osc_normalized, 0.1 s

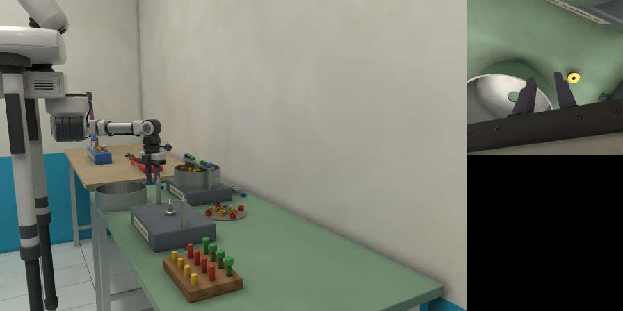R 538 154 915, 0 0 -100, 64 -77 0, 30. Base. Camera 312 -1386 1290, 35 92 -17, 94 -35 1

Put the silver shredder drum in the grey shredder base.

[0.000, 0.000, 0.000, 0.000, 0.000, 0.000, 0.46, 0.000, 0.000, 0.000]
